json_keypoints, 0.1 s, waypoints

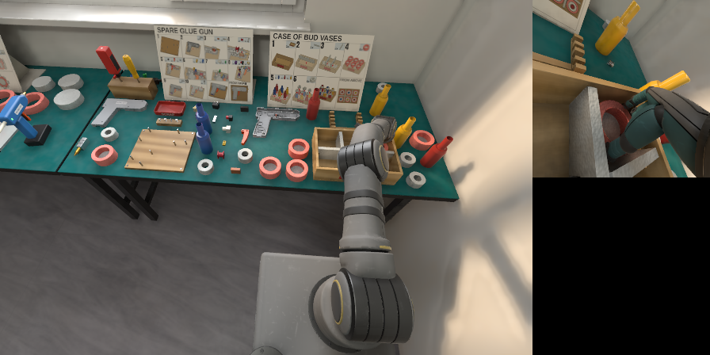R 653 -227 45, 1 -2 -100, 70 -71 2, 51, tips 13 -3 105, 13 83 106, 5 37 54. Base. Head 4 57. Camera 10 164 771, 54 4 -84, 7 -100 0
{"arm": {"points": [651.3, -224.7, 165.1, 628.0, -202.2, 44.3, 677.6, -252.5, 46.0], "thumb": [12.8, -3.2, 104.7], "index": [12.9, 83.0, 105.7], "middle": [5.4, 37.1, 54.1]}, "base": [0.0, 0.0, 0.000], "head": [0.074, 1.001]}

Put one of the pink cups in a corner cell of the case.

{"arm": {"points": [652.2, -225.4, 163.9, 627.9, -201.7, 43.3, 678.3, -252.9, 44.5], "thumb": [12.8, -4.1, 104.7], "index": [12.9, 84.4, 105.6], "middle": [5.3, 37.1, 54.9]}, "base": [-0.3, 0.3, 0.000], "head": [0.061, 1.001]}
